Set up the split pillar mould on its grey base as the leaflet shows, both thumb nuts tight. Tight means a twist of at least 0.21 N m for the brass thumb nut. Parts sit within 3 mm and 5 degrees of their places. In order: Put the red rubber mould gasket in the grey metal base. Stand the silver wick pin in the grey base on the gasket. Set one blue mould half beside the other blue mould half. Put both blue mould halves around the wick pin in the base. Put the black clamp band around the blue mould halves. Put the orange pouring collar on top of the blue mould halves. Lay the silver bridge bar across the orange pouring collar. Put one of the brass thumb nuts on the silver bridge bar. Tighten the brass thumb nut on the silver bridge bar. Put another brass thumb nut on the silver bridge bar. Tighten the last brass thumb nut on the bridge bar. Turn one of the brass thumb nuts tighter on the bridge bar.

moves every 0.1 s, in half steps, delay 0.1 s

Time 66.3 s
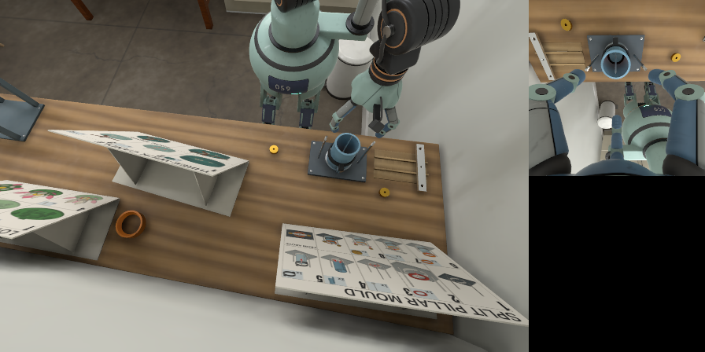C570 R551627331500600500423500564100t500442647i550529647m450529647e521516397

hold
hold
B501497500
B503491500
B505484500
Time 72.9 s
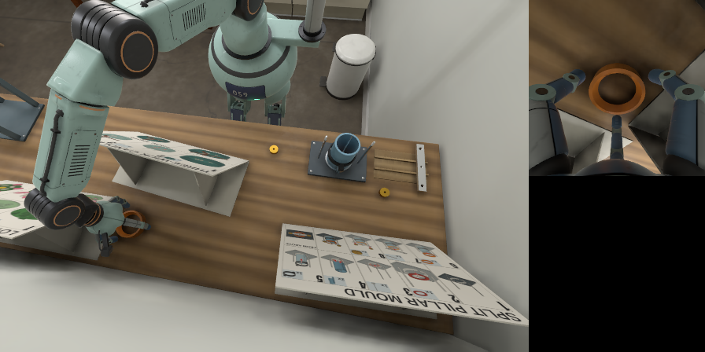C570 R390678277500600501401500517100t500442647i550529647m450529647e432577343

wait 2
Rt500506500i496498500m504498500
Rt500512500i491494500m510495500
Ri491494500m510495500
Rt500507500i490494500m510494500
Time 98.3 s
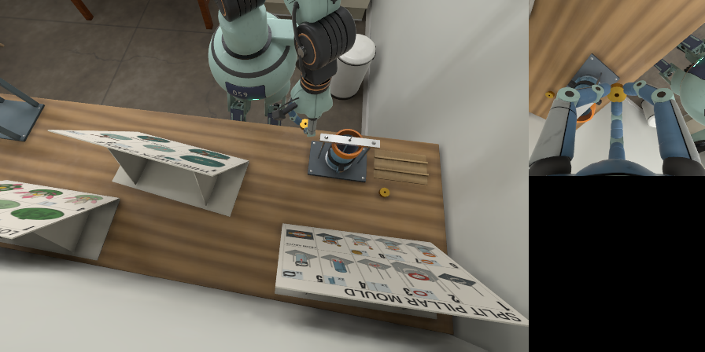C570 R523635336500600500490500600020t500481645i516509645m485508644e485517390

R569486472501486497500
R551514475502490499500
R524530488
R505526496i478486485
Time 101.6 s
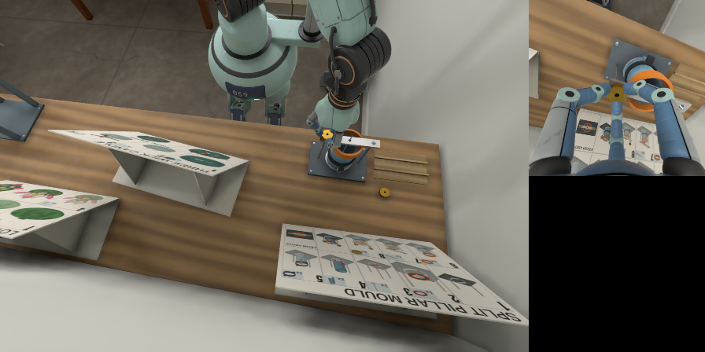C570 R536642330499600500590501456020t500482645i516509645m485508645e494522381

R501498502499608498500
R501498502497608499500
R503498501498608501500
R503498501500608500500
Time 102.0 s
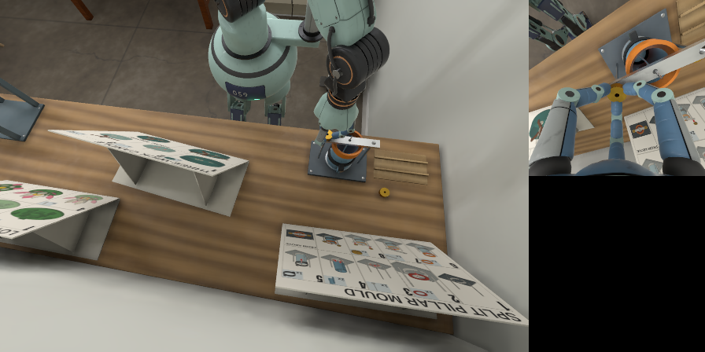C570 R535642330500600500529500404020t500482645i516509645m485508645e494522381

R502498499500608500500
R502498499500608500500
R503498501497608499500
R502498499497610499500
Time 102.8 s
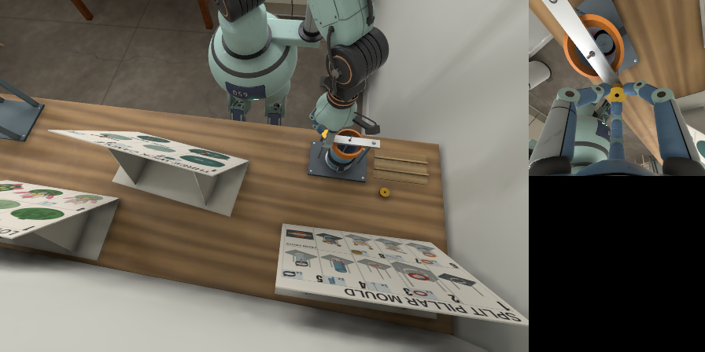C570 R535642331500600500403500475020t500482645i516509645m485508645e494522381

R502498499500608500500
R502498499500600500500
R501498497500564500500
R499498498500522500500
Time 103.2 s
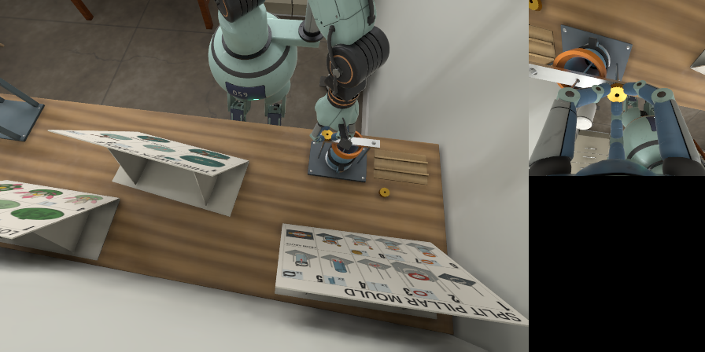C570 R536642331500600500412500548020t500482645i516509645m485508645e494522381

hold
hold
R500500500500500500500
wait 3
R499498498500498500500t500512494i483489490m515492492
R499498498500496500500t500502499i497498499m503499499
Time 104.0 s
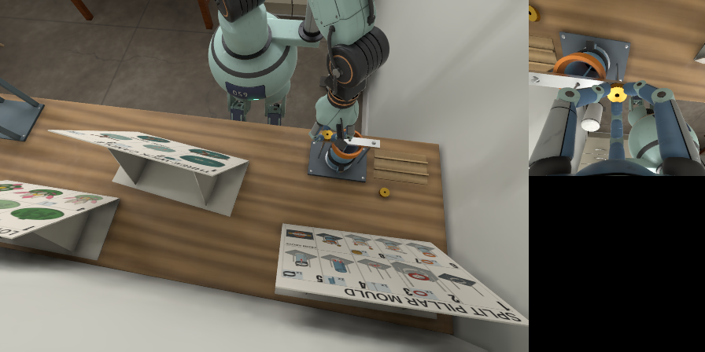C570 R536642331500600500415500552020t500482645i516509645m485508645e494522381

R499498498500494500500t500498500i501501500m499501500
R499498498500488500500t500496500i503502500m497502500
R499500498500452500500t500493500i506503500m494504500
R500500500500414500500t500492501i508504500m492505500
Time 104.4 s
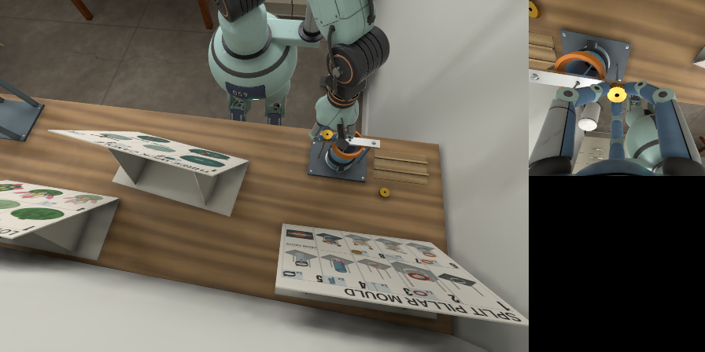C570 R536642331500600500412500548025t500479645i518511645m482510646e494522382

R500500500500396500500i506503501m493504501
R500500500500394500500m496502501
R500500500500394500500
R500500500500392500500t500499501
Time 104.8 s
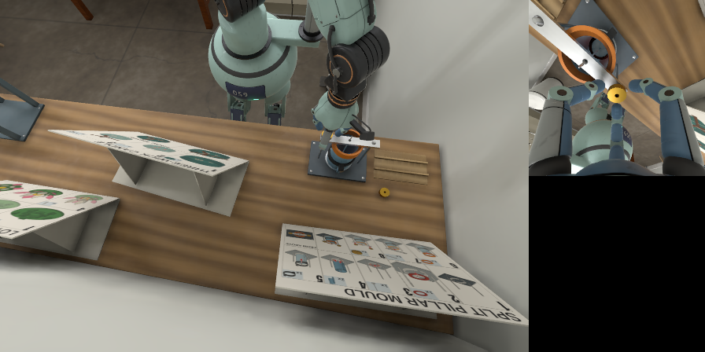C570 R536642331500600500402500479041t500472646i525514646m475514646e494522381

R500500500500394500500
R499500498502392499500
R499500498502392499500
R500500500500394500500
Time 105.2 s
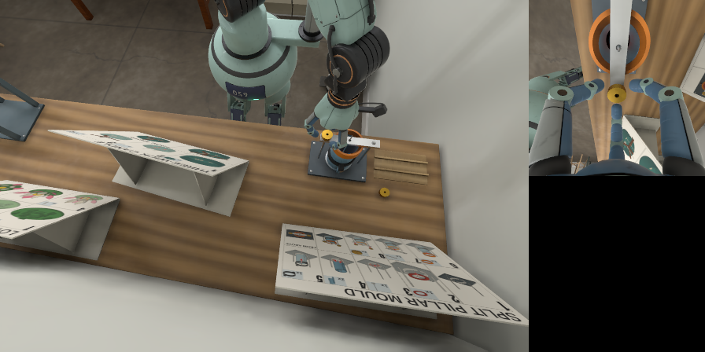C570 R536642331500600500449500414042t500471647i525514646m475514646e494522381

R502500499500392500500
R502500499500394500500
R500500500500392500500
R500500500500392500500
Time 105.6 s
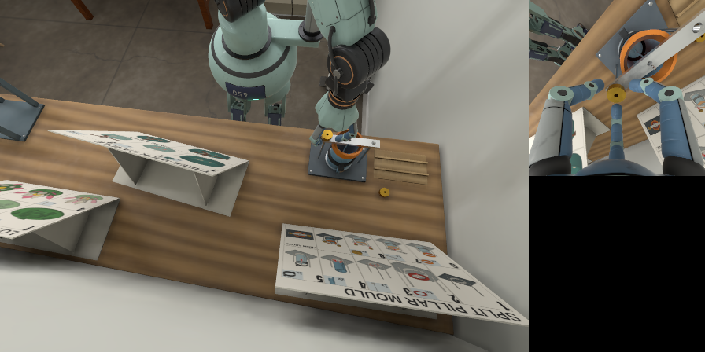C570 R536642330500600500525500403042t500471647i525514646m475514646e494522381

R500500500500394500500
R502500499500392500500
R502500499501392502500
R500500500501392502500
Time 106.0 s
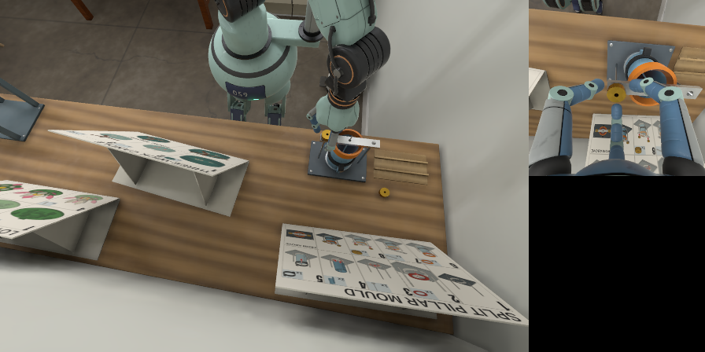C570 R536642330500600500587500452042t500471647i525514646m475514646e494522381

R500500500500394500500
R500500500500394500500
R501500502500394500500
R501500502500394500500
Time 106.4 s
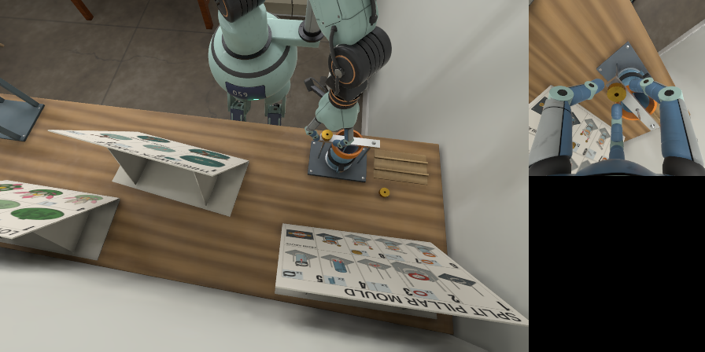C570 R536642330500600500595500530042t500471647i525514646m475514646e494522381

R500500500500392500500
R498500501500394500500
R498500501500392500500
R500500500500394500500
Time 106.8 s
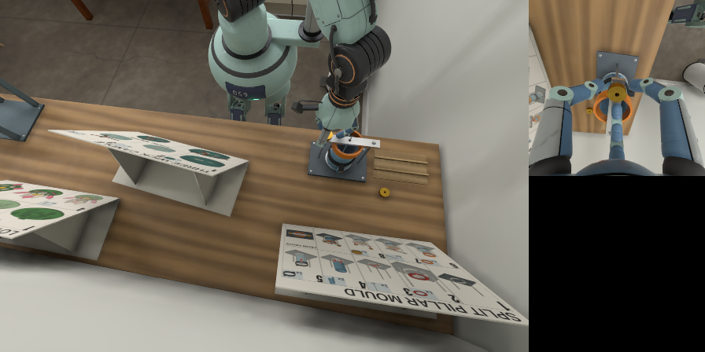C570 R536642331500600500544500590042t500471647i525514646m475514646e494522382

R500500500500394500500
R500500500500400500500
R498500501500436500500
hold
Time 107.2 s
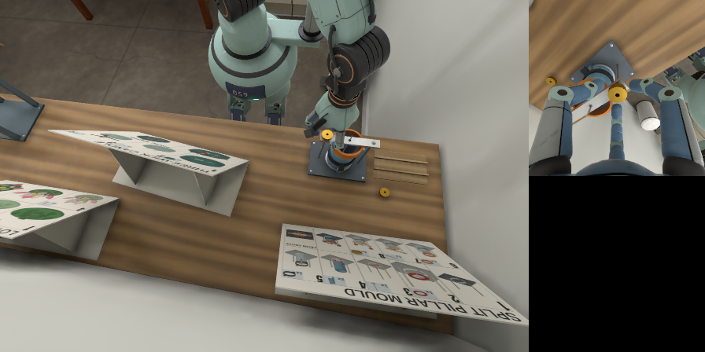C570 R536642331500600500468500595042t500471647i525514646m475514646e494522382

hold
hold
R503500501t500512500i490494500m510495500
R503502501500502500500
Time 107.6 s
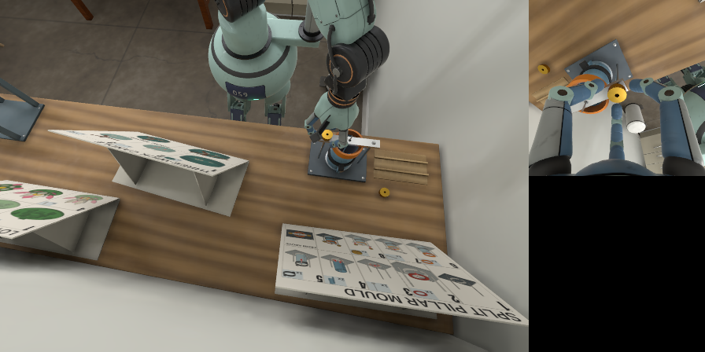C570 R536642331500600500459501591042t500471647i525514646m475514646e494522382

R503502501t500503500i498499500m502499500
R500500500500502500500t500507497i491495496m509495496
R500500500500502500500t500511494i485491492m514492492
R500500500500502500500t500511495i486492493m513492494
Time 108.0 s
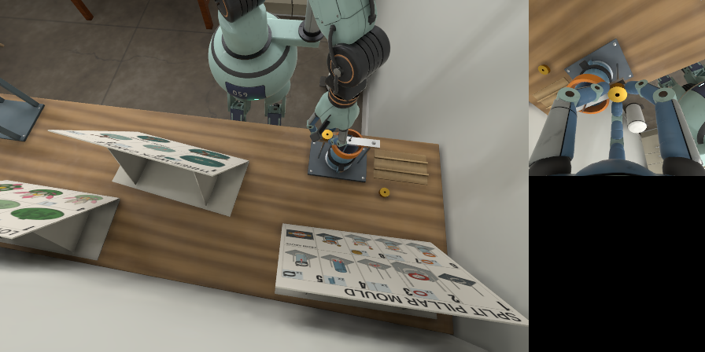C570 R536642331500600500461501592024t500480646i518511646m484510645e494522382

R500500500500504500500t500513493i483490490m514491492
R500500500500510500500t500514493i482489489m515490491
R502498499500546500500
R502498499500586500500t500514493i482489489m516490491
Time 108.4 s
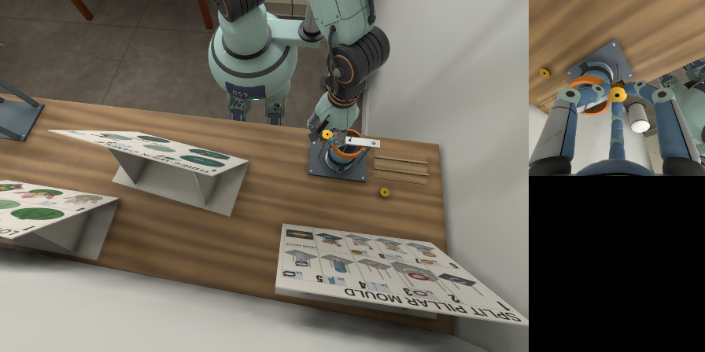C570 R536642331500600500468500595021t500482645i517510645m485509645e494522381

R502498499500606500500t500516492i480488488m517489490
R500498500500608500500t500518491i477486486m519487488
R500498500500608500500t500520489i475485483m521486485
R501498502500608500500t500521488i474485482m522485484
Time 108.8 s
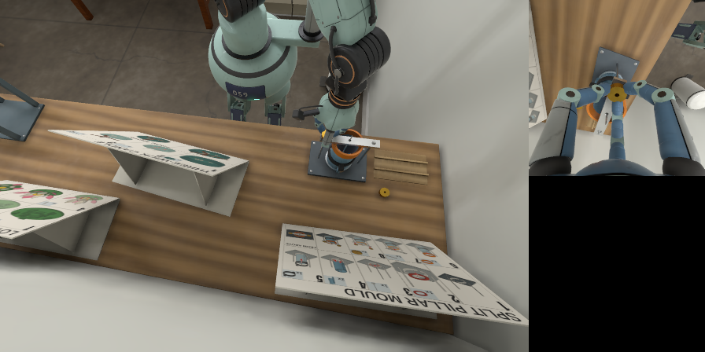C570 R536642331500600500544500590020t500481645i517509645m486509644e494522381

R501498502500608500500t500521489i474485483m522486485
R501498502500606500500i475486483
R501498502500608500500
R501498502500608500500
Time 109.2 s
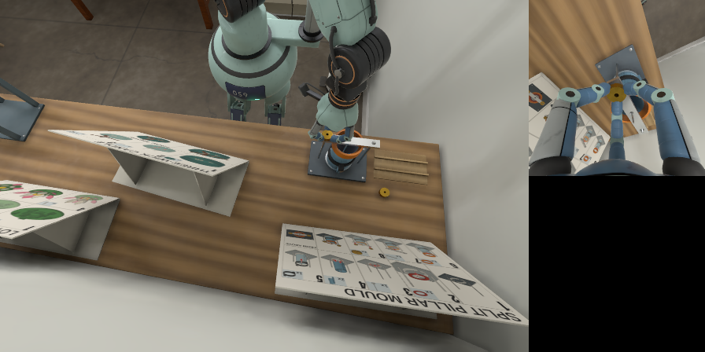C570 R536642330500600500595500531020t500481646i516509645m486509644e494522381

R501498502500610500500t500520489i477485484m521486485
R501498502500608500500
R501498502500608500500
R501498502500608500500
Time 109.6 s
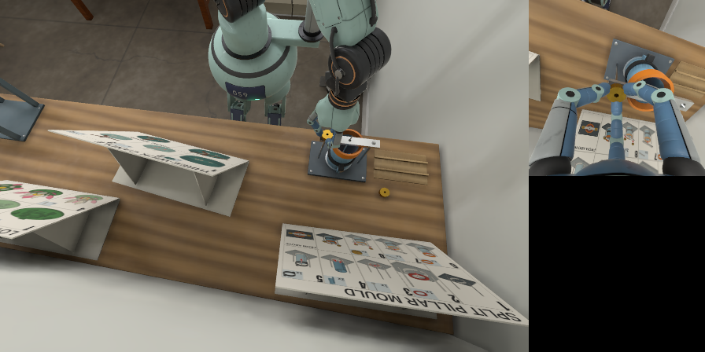C570 R536642330499600500588501452020t500481646i516509645m485508644e495522381

R501498502499608498500
R503498503499610498500
R503498503500610500500
R503498501500608500500
